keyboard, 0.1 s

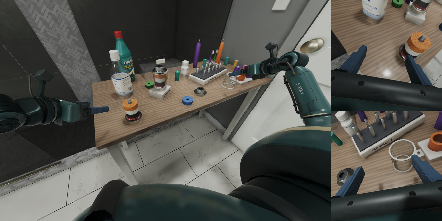R 396 249 577, -28 54 79, 95 2 32, 98. L -258 259 310, 28 56 78, 94 -1 -33, 80. Base. Head -23 42. Camera 372, 0 67 74, 100 0 0

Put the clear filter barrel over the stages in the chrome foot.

R> d9 f5 w8 e2
